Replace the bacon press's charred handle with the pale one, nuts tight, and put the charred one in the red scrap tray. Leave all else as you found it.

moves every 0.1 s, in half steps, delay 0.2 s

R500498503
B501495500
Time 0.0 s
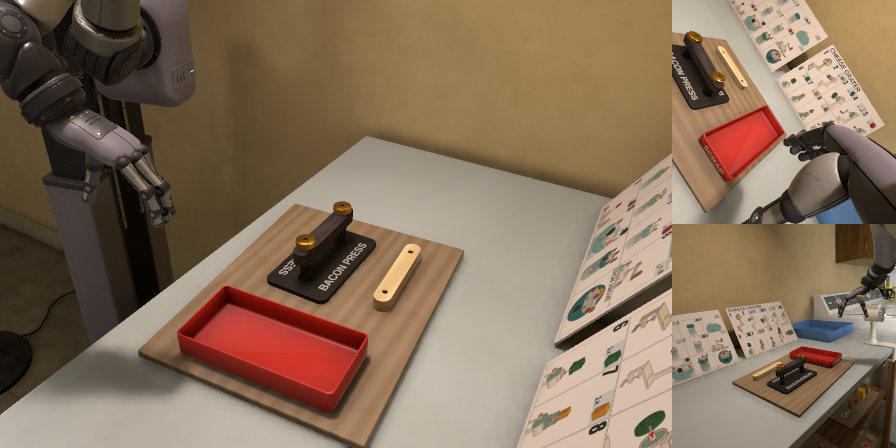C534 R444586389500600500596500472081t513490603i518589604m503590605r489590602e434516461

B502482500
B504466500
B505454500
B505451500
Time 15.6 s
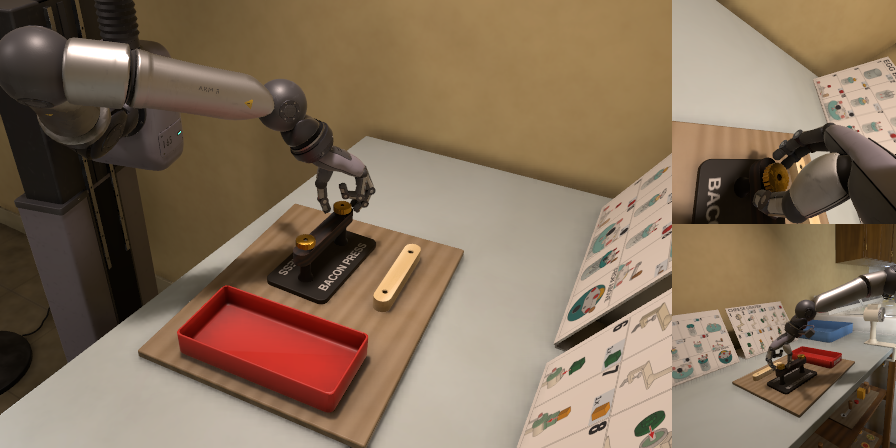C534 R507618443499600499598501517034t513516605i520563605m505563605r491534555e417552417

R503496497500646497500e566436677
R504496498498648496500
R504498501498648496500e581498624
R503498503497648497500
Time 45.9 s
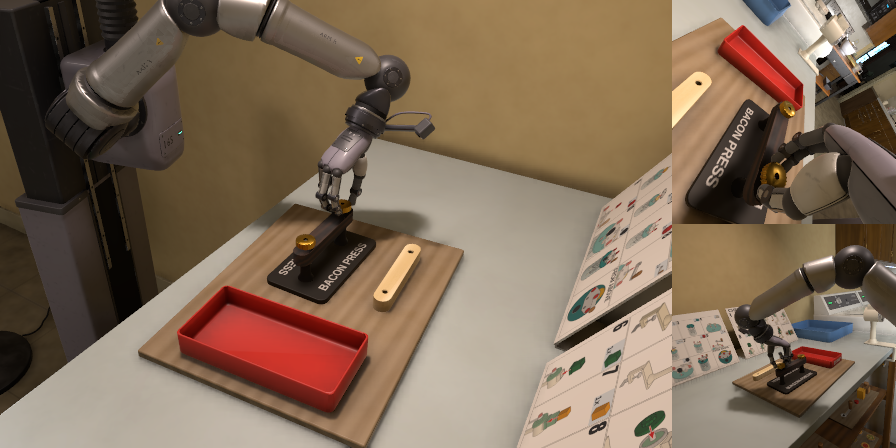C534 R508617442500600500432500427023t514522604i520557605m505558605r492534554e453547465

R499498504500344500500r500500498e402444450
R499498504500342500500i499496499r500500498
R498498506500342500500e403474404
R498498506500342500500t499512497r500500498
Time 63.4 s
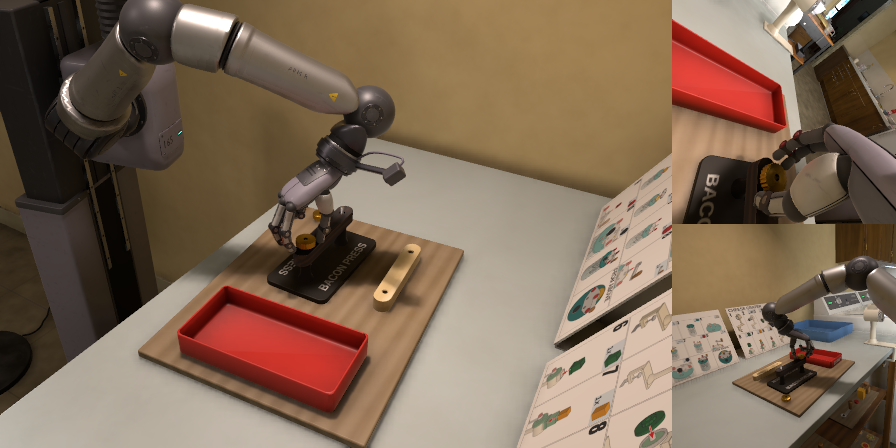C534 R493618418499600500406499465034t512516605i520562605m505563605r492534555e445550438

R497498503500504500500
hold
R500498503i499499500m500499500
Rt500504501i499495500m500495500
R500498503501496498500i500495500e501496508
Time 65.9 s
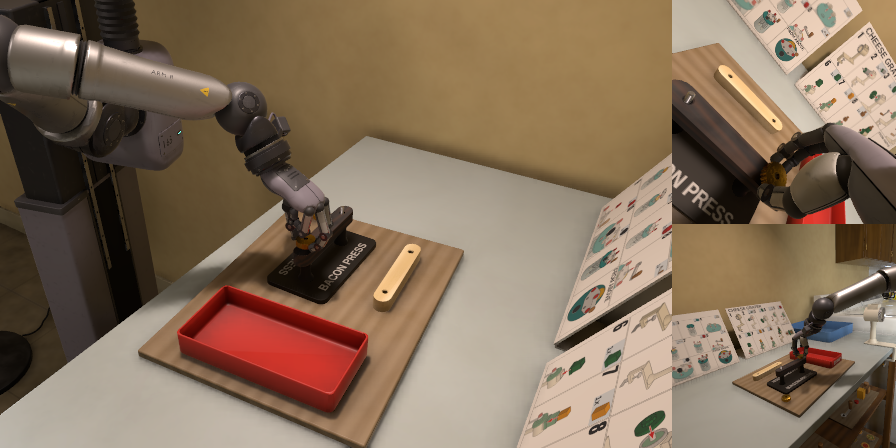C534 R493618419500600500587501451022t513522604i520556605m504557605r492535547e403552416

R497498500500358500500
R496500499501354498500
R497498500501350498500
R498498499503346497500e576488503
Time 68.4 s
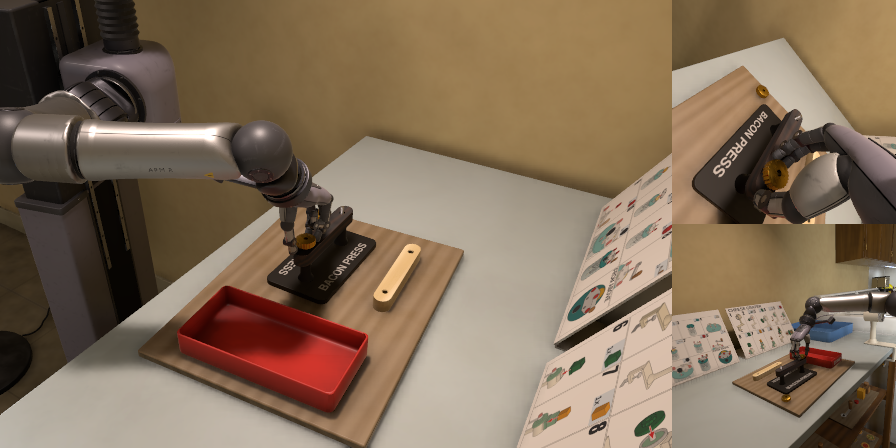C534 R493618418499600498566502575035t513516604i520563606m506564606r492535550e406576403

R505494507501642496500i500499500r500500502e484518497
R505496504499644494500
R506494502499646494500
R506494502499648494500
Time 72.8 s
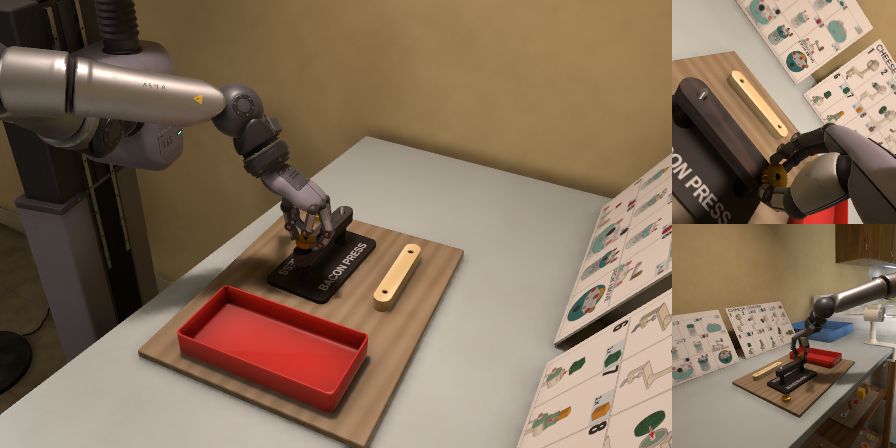C534 R493617419499600500593501463022t512522604i521555605m504558605r492535548e401558412

R497498497501352498500
R498498499501348498500
R498498499501346498500
R500498500503342497500e601476513
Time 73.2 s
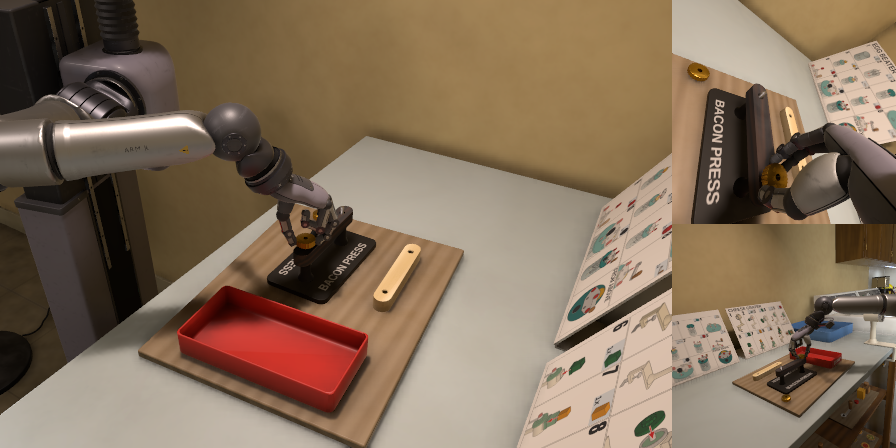C534 R493617419498600500593502536022t512522604i521555605m505557605r492535547e399578403

R500498500503342497500
R500498503503340497500
R500498503503348500500
R502498504503386500500
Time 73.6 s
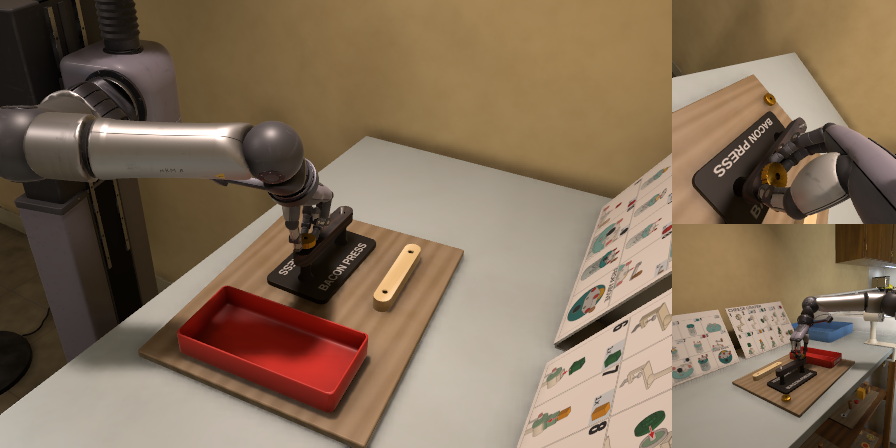C534 R493617419499600499538501593022t512522604i521555605m505558605r492535547e412575404

hold
R501498506
hold
hold
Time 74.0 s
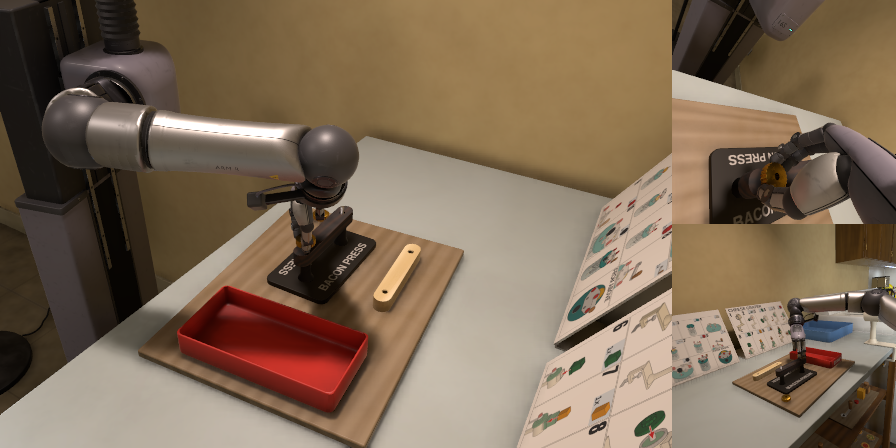C534 R493617419500600501481500598022t513522604i521555605m505557605r492535547e428573409

hold
R499498504497502500500t499509498i499496499m500496498r500501500
R500498503497514500500t500503500i499499500m500499500r500501500
R499498502497550500500t500499500i500501500m500501500r500499500
R500498500498590499500t500498500i500502500m500502500r500499500
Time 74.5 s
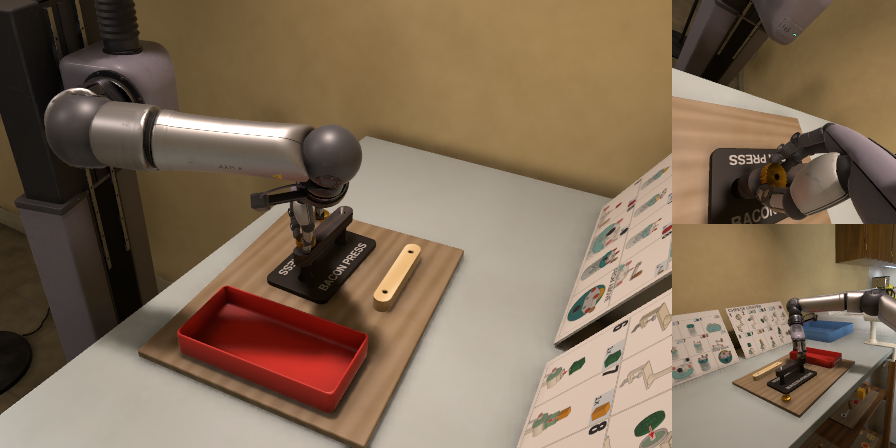C534 R493617419500600500479500598022t513521604i521555605m505556605r492536547e429573409

R497498500500622500500t500497500i500503500m500504500e393520463
R499498502501638498500t500496500i500504500m500504500
R499498504501644498500t500497500i500506500m500504500r500499504
R501498506503646497500i499505500
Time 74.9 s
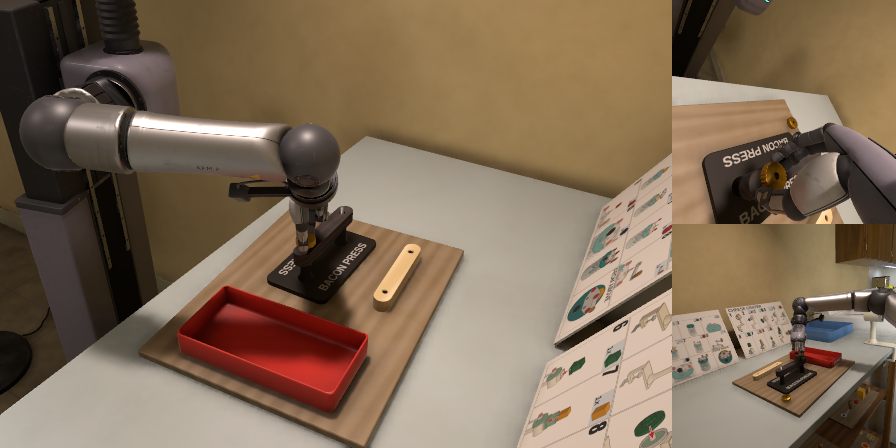C534 R493617419500600498514502599027t513519605i521558606m505559605r492535547e420573406

R501498508503646497500i499502500r500499506
R501496508501646496500
R504496508501646496500r500500503e454524496
R505496507501646496500r500500502e484514497
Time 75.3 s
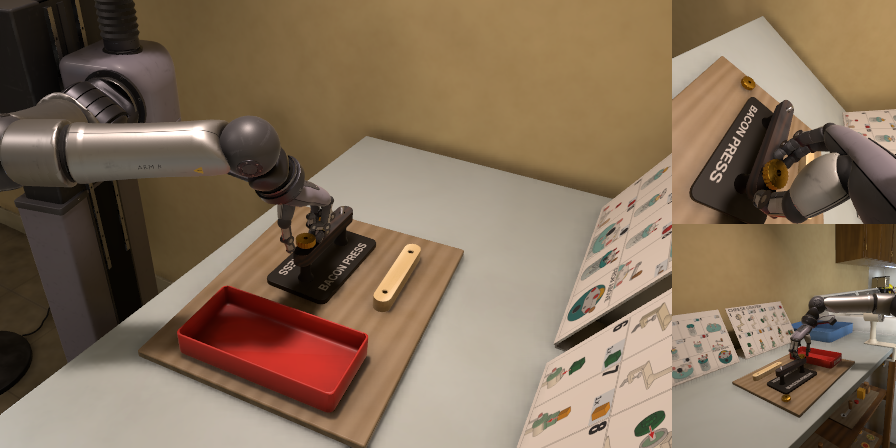C534 R493618418499600498579502562035t513516605i520563606m505563605r492534552e403578403

R506496505501648496500e513486503
R506496502499648494500e537450512
R506494502499650494500
R504494501497648495500
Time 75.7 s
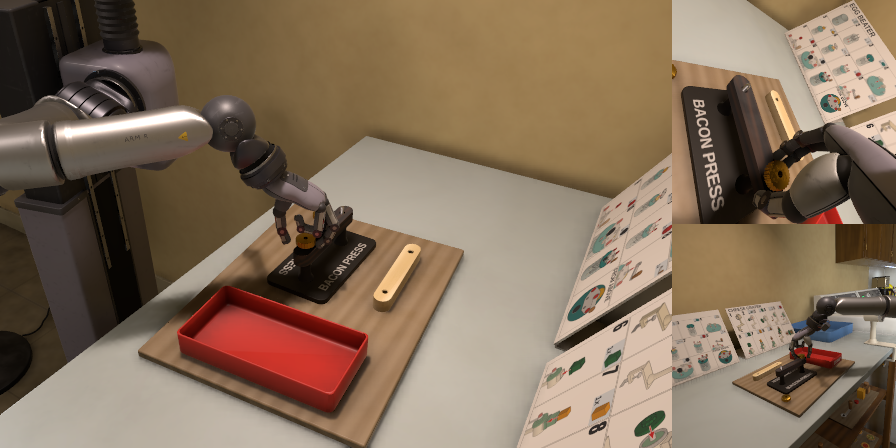C534 R493618419498600500600502491035t513516605i520563606m505563605r492534555e398580402

R504496501498648496500e601402550
R504496501497648497500
R504498501497648497500
R504498501497648497500
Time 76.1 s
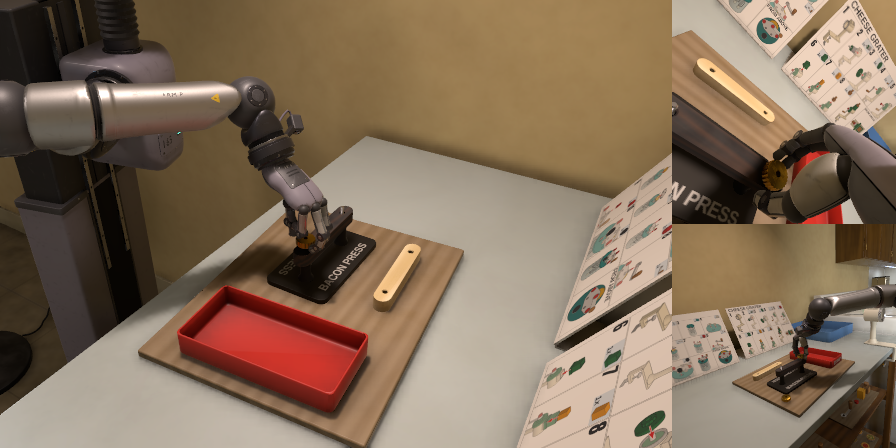C534 R493617419499600500564501423035t513516605i520563606m505563605r492534555e409566407

R502498501497648497500
R502498501498646499500e602460584
R499498502497646500500e596456600
R499496502497646500500e592458612
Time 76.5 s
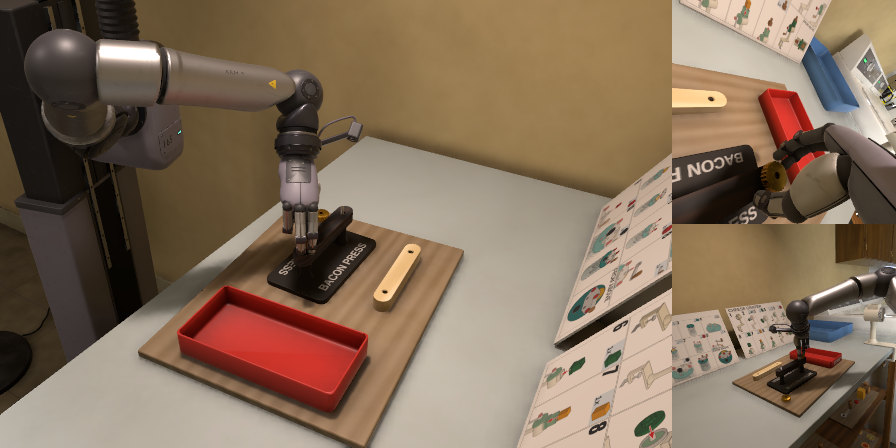C534 R494617419500600501492500400035t513516605i520563606m505563605r492534555e426556417

R499494502497646500500e587472611
R499494502497640497500e577488598
R502494501498602496500
R503494503498560496500
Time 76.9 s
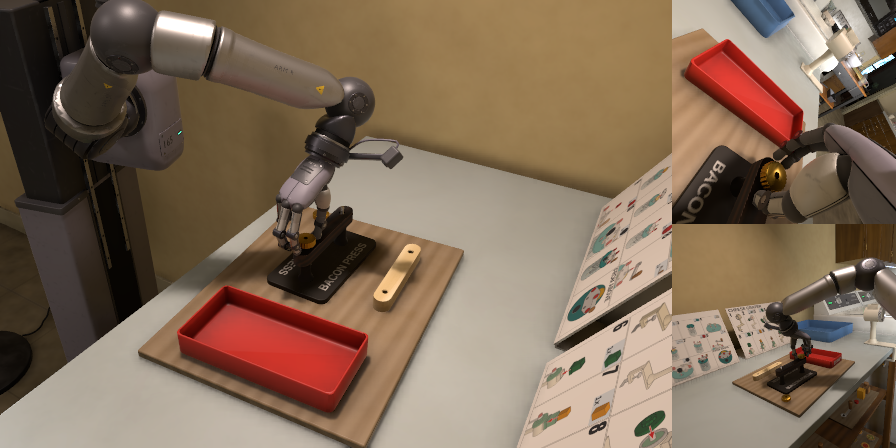C534 R493618419499600500424499435035t513516605i520563606m505563605r492534555e441550433

R502496504
hold
hold
hold
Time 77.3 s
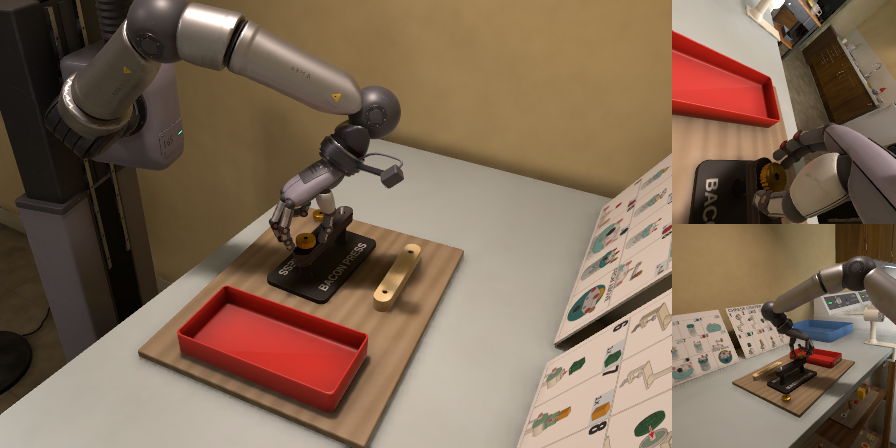C534 R494617418500600499404500474035t513516605i520563606m505563605r492534555e447550440

R499498502500498500500t500504500i500495500m500496500e502496510
R497498503500496500500t500505500i500494500m500495500e501494514
R497498503500494500500t500505500i500494500m500495500e501492514
R497498503500492500500t499505500i500495500m500495500
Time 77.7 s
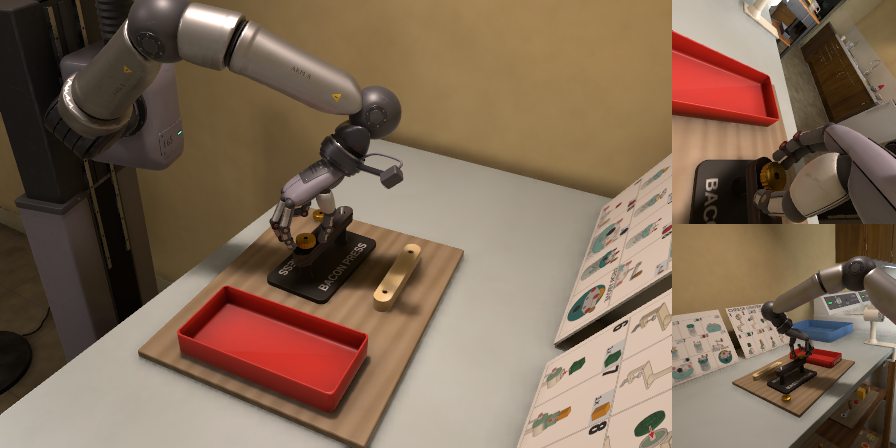C534 R494617418500600500403500474031t513517605i520560606m505561605r492534555e448550441

R499498502500484500500t499500500i500499500m500498500
R499498502500468500500t500505499i500497499m500498499
R500498503500432500500t501510497i499495498m500497498r500500498
R500498503500396500500t501514496i499494498m500495498e454460506
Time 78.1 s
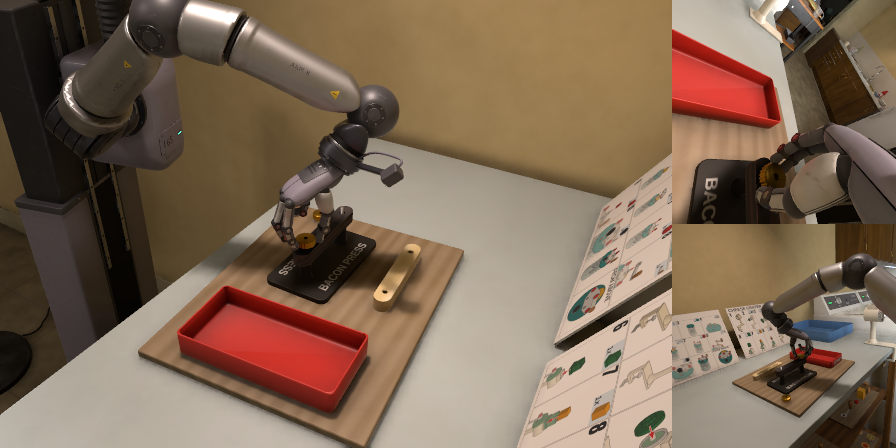C534 R493617418500600500405500469025t513519605i520557606m505557606r492534555e447549442

R499498504500366500500r500500497
R499496504500352500500i499493499m500494499e415450484
R499496504499346502500t500512497m500494498r500500498
R501496506499344502500r500500498e392468455
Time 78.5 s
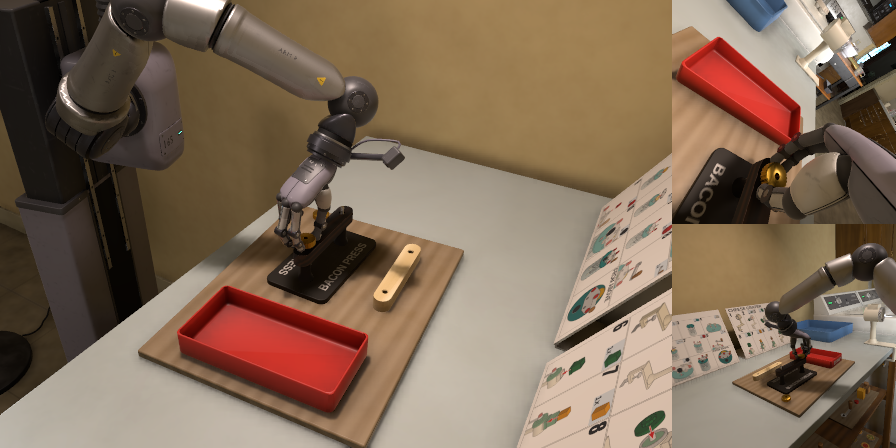C534 R494617419500600500433500426022t514522604i520556605m505557605r492534553e442544444

R501498506500344500500
R499498507500346500500t499513497m500496499r500500498e376504424
R498498506500358500500
R498498506498372499500r500500498
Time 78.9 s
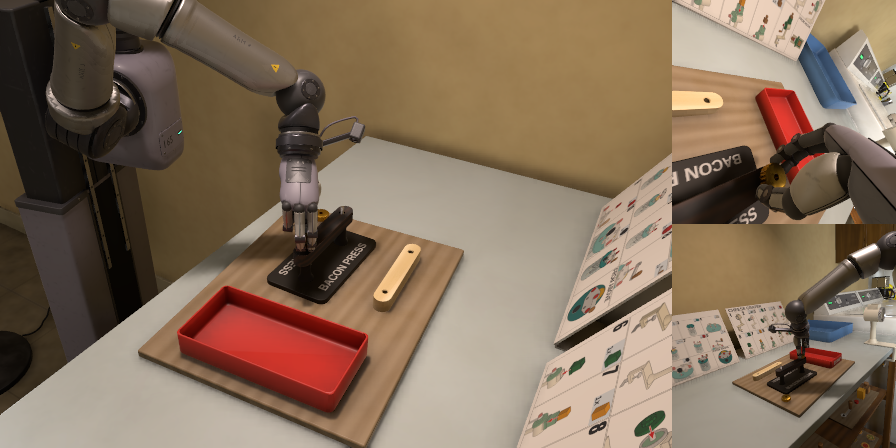C534 R494617419500600500508500400022t514521604i520555606m505556605r492534550e427538438

R498498506500384500500e402570398
R499498504500390500500e407620371
R499498504500390500500i499493498m500494498r500501499e415658365
R499498502500384500500e432680379
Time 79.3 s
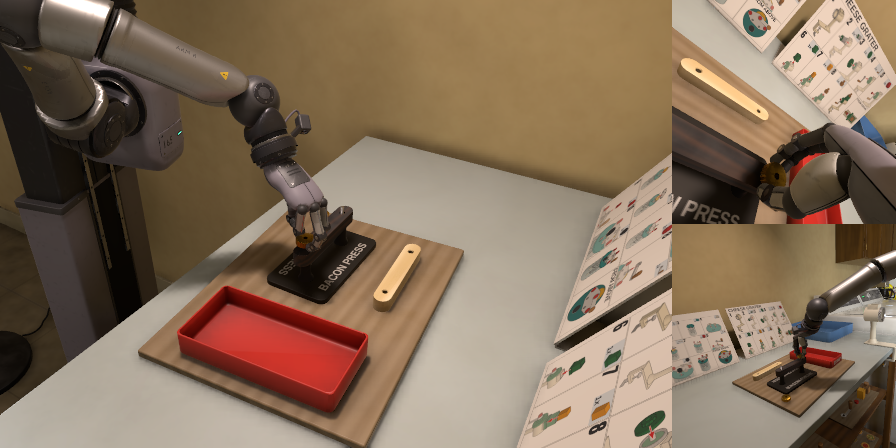C534 R494617419500600500570500428022t514522604i520556606m505558606r492534548e410542426

R500498503500374500500e454684405
R499500502500362500500e477658434
R497500500500356500500r499501499
R496500499501352498500
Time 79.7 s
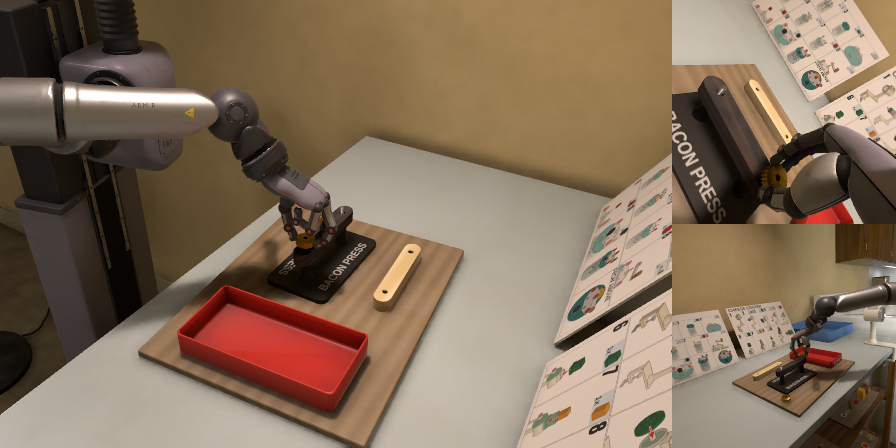C534 R494617420499600500598501482022t512522604i520555605m505557605r492535548e399566407

R498498499501348498500
R498498499503346497500e579484505
R500498500503342497500
R500498500503342497500
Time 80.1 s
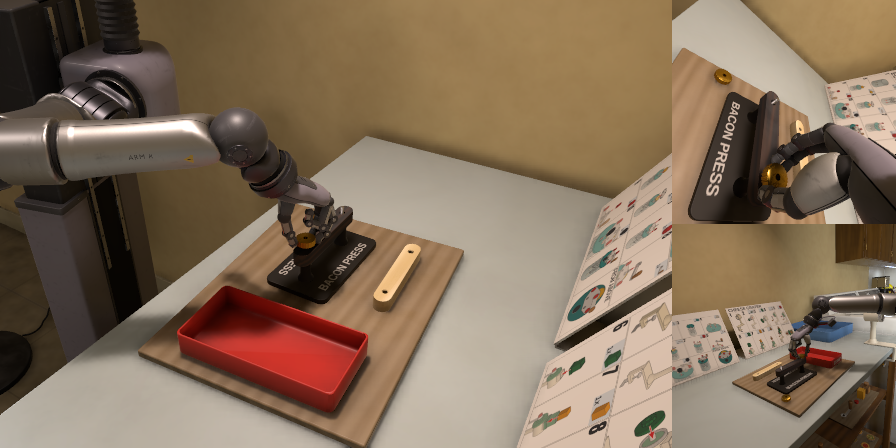C534 R493617419498600499583502556022t512522604i520555605m505557605r491536547e401577403

R500498503501340498500
R500498503503352500500
R502498504503392500500
R501498506502436501500
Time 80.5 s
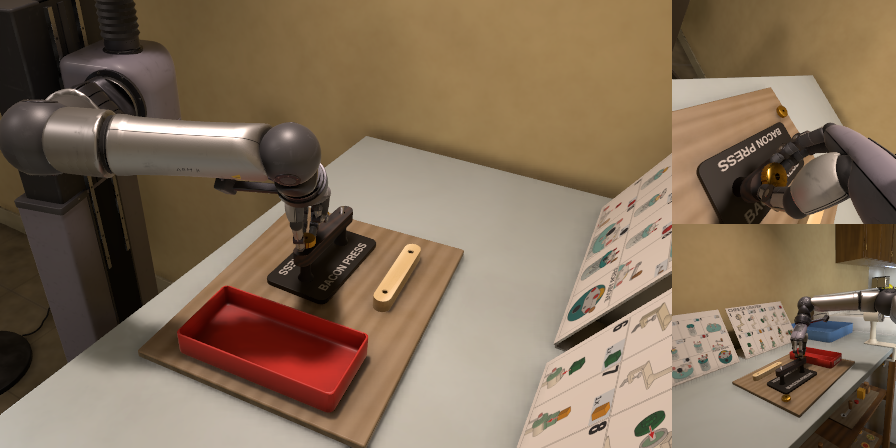C534 R493617419500600499516501599022t513522604i520556606m505558605r491536547e417573405

hold
hold
hold
R499498504500500500500
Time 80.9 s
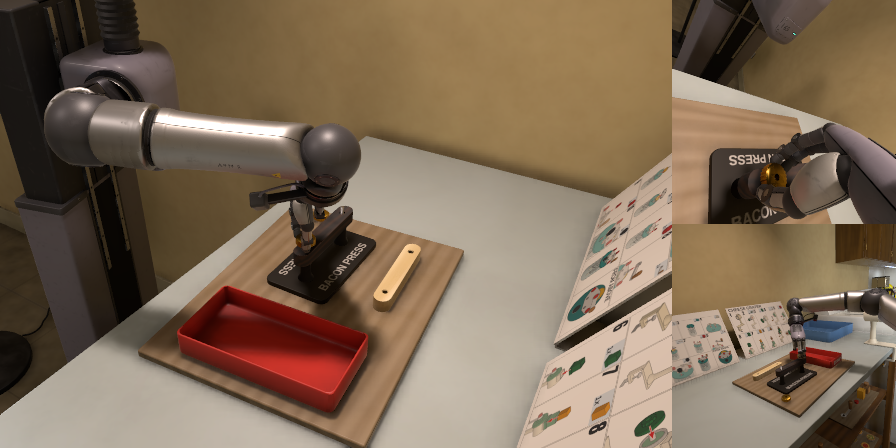C534 R493617419500600500479500598022t514521605i520555606m505557605r491536547e429572409

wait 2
R500498503500504500500t500509498i500496499m500496499
R500498503500514500500t500503500i500499500m500499500
R500498503497550500500t500499500i500501500m500501500e458508481
R500498500497590500500t500498500i499502500m500502500
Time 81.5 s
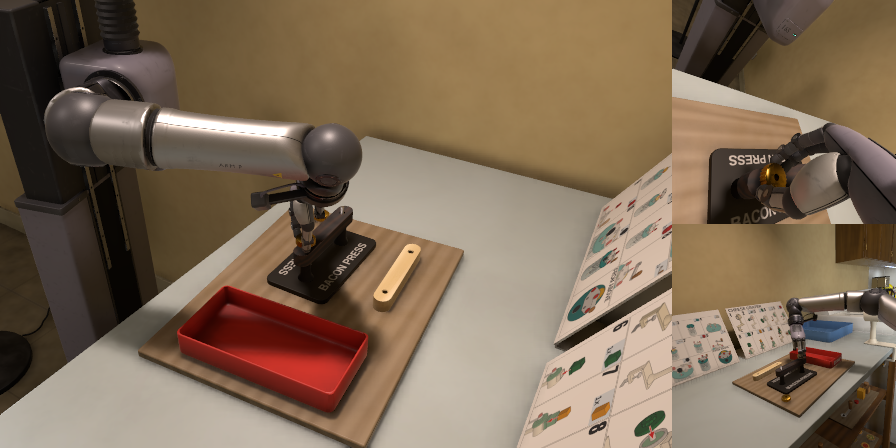C534 R493617419500600500479500598022t514521605i520555605m505557605r491536547e429572410

R500500500498622499500t500497500i499504500m500504500
R497500500501638498500t500496500i500505500m500505500
R497498503501644498500i500506500m500505500r500499504
R499498507501646498500t499498500m500503500
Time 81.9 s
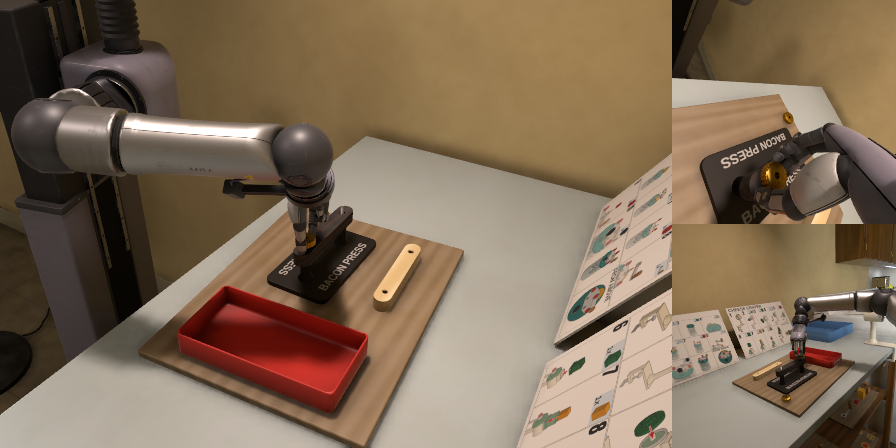C534 R493617418500600498523502597029t514518605i519559606m505560606r491536547e420573406

R501496508503646497500t499500500i500502500m500501500r501499504e406536487
R502496510501646496500m500499500r501499505
R504496508501646496500i500499500e455530494
R505496507501648496500r500500503e484514497
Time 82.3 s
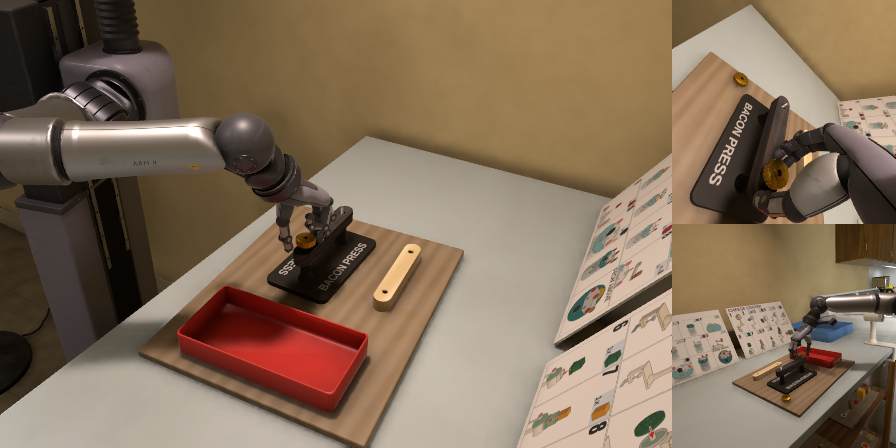C534 R493618419498600498584502554036t513515605i520564606m505564606r491534551e403577403

R506494505501648496500e510484503
R506496502499650494500r500500501e534448512
R506494502499650494500
R504496501498648496500
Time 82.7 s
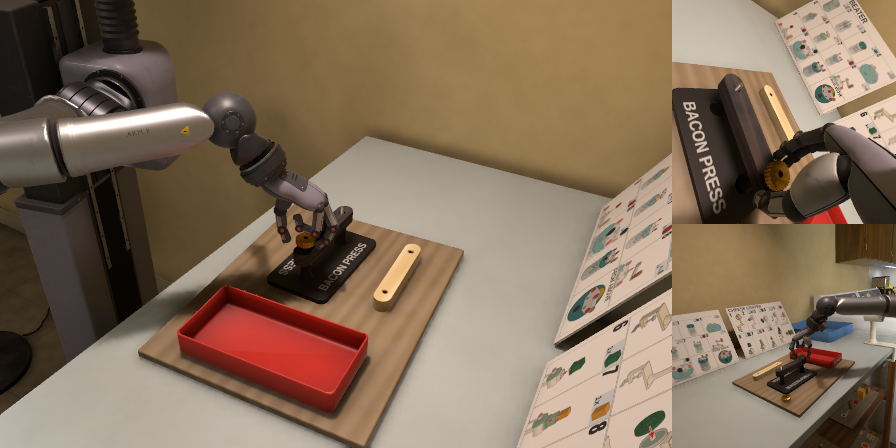C534 R493618420497600500598502481035t513516605i520563606m505563606r492534555e398579402

R504496501498648496500e600402552
R506496499497648497500
R504498501497648497500
R504498501497648497500
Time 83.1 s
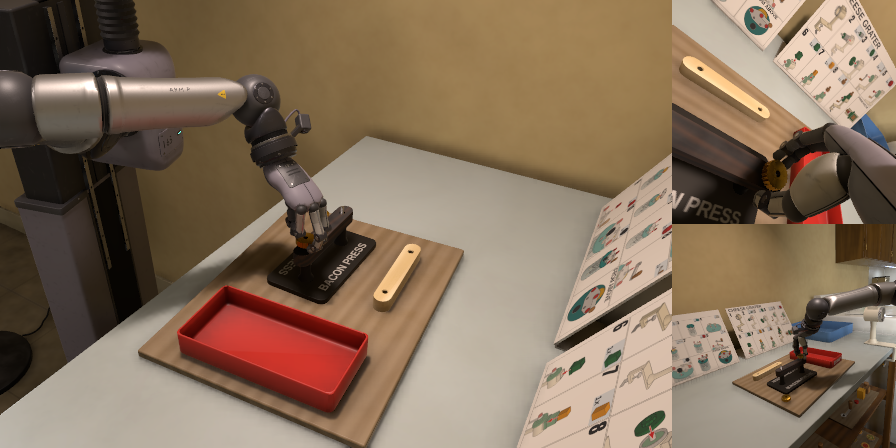C534 R493617419499600501556502417034t513516605i520563606m505563606r492534555e409566407

R502498501496648499500
R500498503497646500500e603460585
R499498502497646500500e597456599
R500498503497646500500e592458612
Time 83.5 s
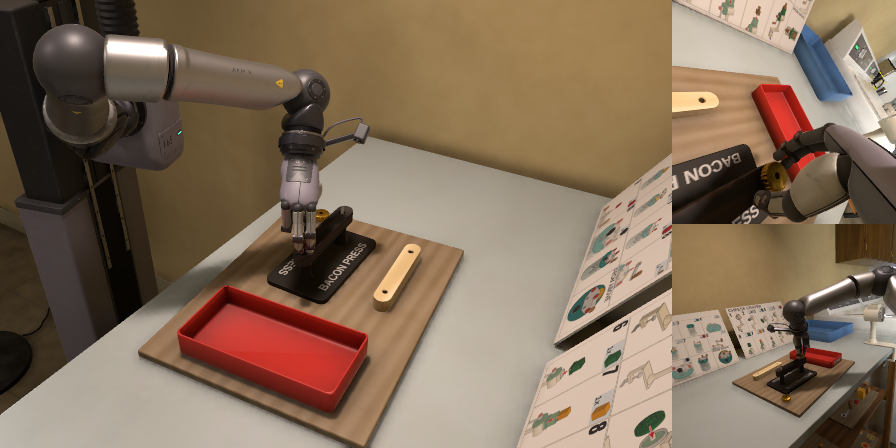C534 R494617419500600501482501402034t513516605i520563606m505563606r492534555e426556418

R499496502498646499500e587472611
R499494502497640497500e577490598
R502492501497602497500
R503492503498560496500
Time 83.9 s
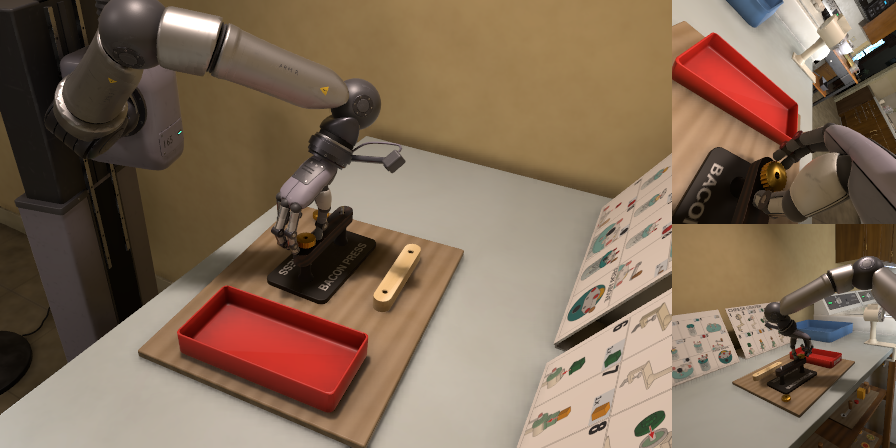C534 R493618419499600500418499443034t513516605i520563606m505563606r492534555e441550433

hold
hold
R497498503500502500500
hold
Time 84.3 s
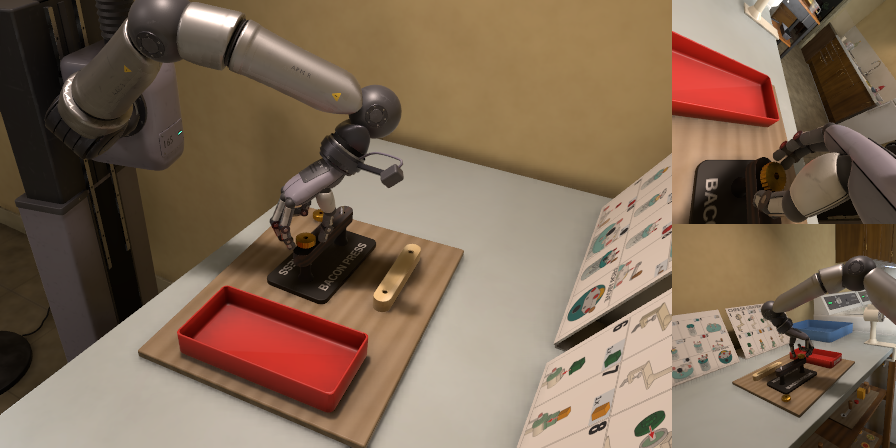C534 R494617419500600500403500475034t513516605i520563606m505563606r492534555e447550441

Rt500505500i500494500m500495500
R500498503500498500500t500506500i500493500m500494500e504496511
R500498503500496500500t500506500i500493500m500494500e506494515
R499498502500494500500t500502499i500498499m500499499e503494515
R497498503500492500500t500506498i500496498m500497498r500500499
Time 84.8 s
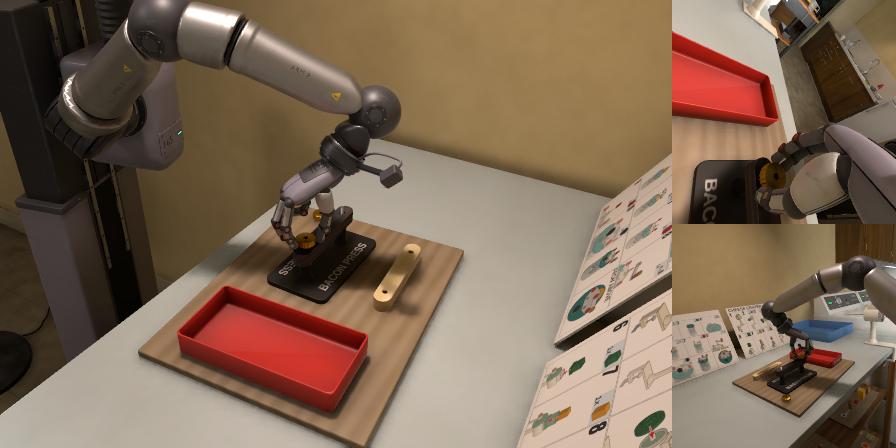C534 R494617419500600500403500475026t513520605i520557606m505558606r492534555e447550441

R499498502500484500500t501511497i499494498m500495498r500500497
R500498503500468500500t501514496i499494498m500494498
R500498503500432500500t501513497i499494499
R500498503500394500500r500500498e454458506
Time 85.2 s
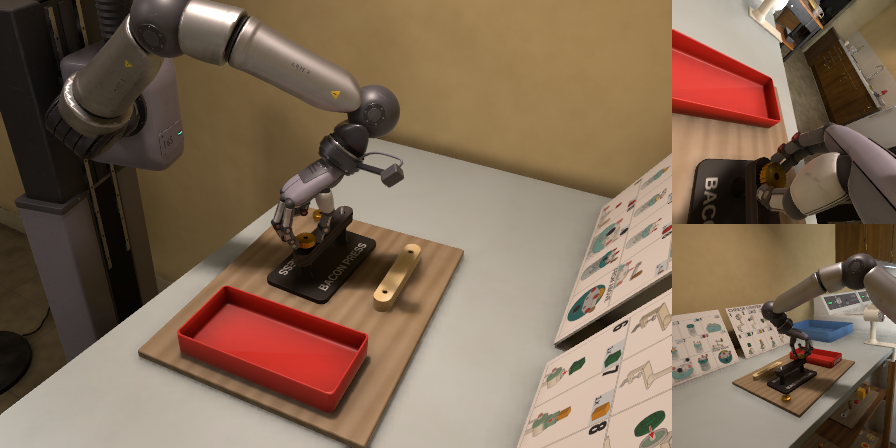C534 R494617419500600500405500470023t513521604i520556605m505557605r492534553e448549443

R499498504500366500500t500512497r500500498
R499498504500352500500r500500498e413448485
R499498504499346502500
R499498504500344500500r500500498e391468453
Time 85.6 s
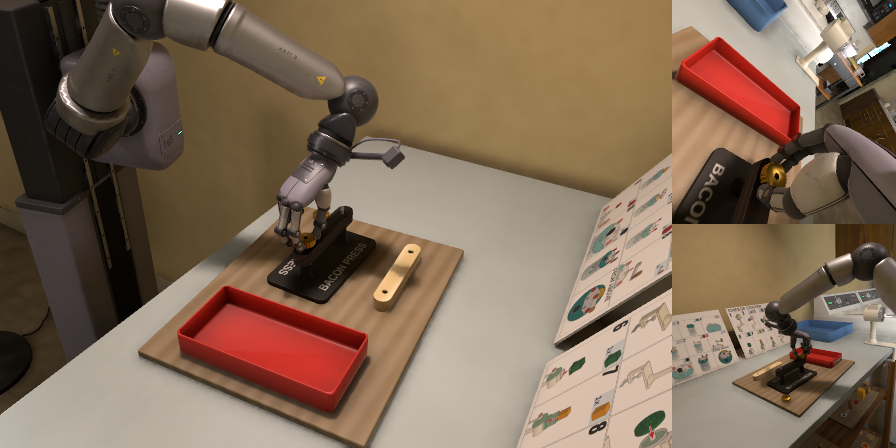C534 R494617419500600500433500426022t513522604i520556605m505557605r492534551e442544444

R499498504500344500500
R499498504500346500500e378502422
R499498504500360500500r500501498
R501498506500376500500
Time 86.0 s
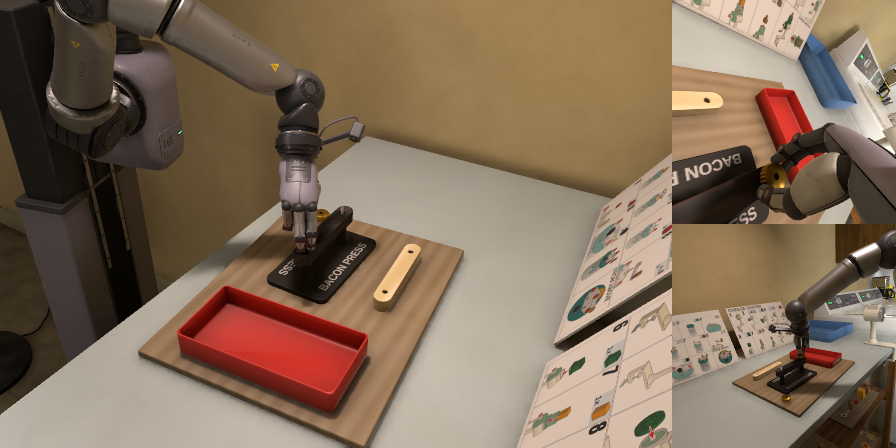C534 R494617419500600500508500400023t513521604i520556605m505557605r492534549e427538439

R499498504500390500500e407560405
R499498504500396500500e410610376
R499498504498394499500r499501499e414648366
R499498504498390499500e427672378
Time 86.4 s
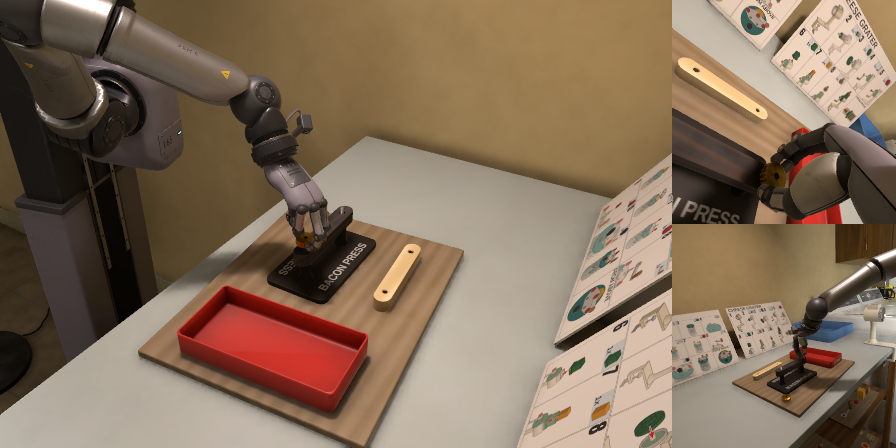C534 R494617419499600500568501427022t513522604i520556605m505557605r492535547e411541427

R499498504498380499500e448682400
R499498504500368500500e473668426
R499498502500358500500e495632452
R497498497501354498500
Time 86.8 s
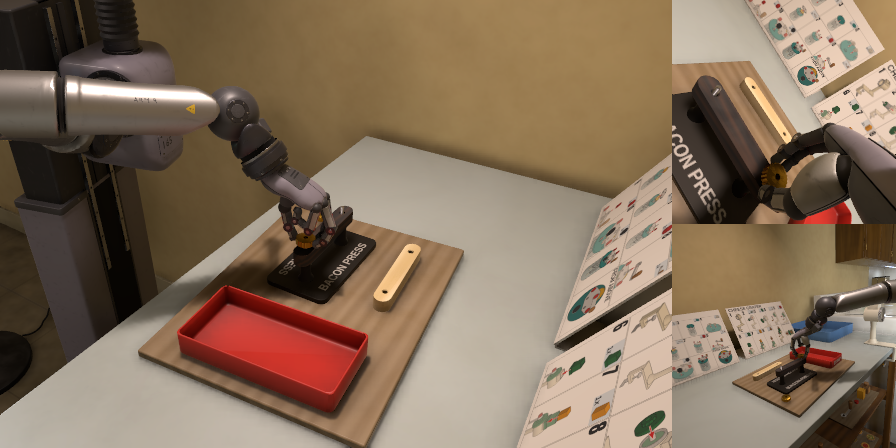C534 R494617420499600500597501477022t512522604i520555605m505558605r491536546e399564408

R497498497501350498500
R498498499501346498500
R500498500503342497500
R502498501503342497500
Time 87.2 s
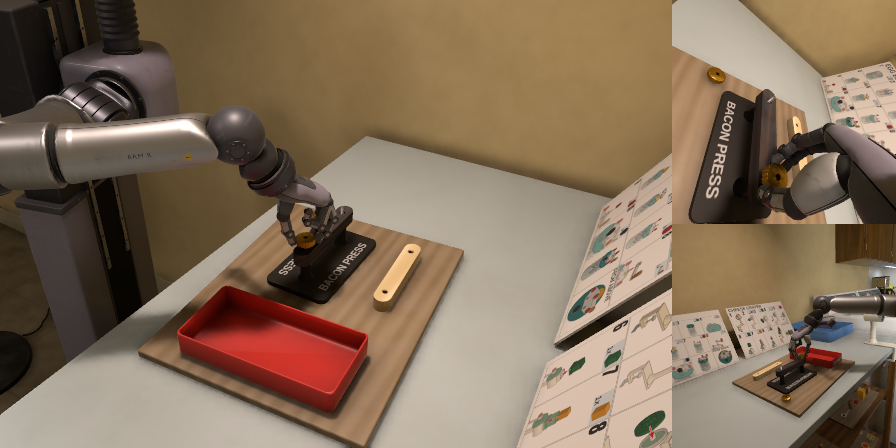C534 R493617419498600499586502550022t513522604i520556605m505558605r491536546e400579402

R502498501504342498500
R502498504503344500500
R502498504503378500500
R501498506503422500500
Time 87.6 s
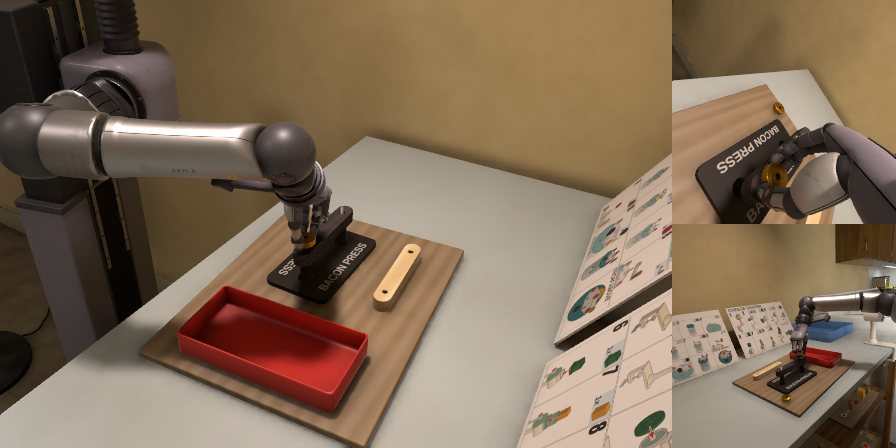C534 R493617419499600499522501598022t513522604i520556605m505558605r491536546e416574405

R501498506
hold
hold
hold
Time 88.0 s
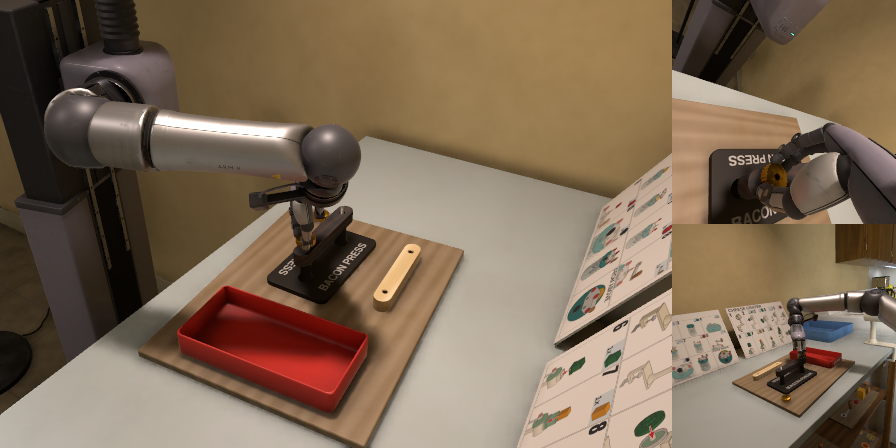C534 R493617419500600501479499598022t514522604i520555605m505557605r491536546e429573409

R501498506497504500500t498510498i500496499m500496499
R500498503497516500500t499504499i500498499m500498499
R500498503496552499500t500499500i500501500m500501500
R499498502497592500500t500499500i500502500m500502500e419510469
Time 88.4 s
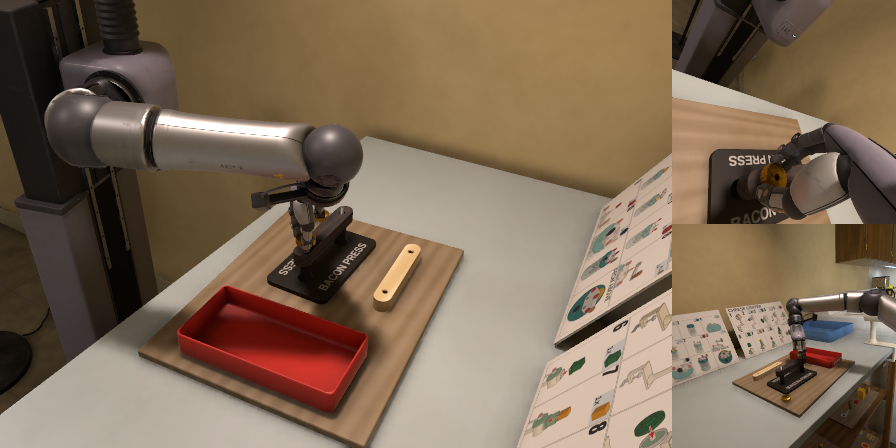C534 R493617419500600501479499598023t514521604i520555605m505557605r491536546e429573410

R499498502498622499500t500498500i499504500m500503500
R499500502498638499500t500497500i499504500m500504500
R499498504500644497500m500504500
R501498506500646497500i500502500
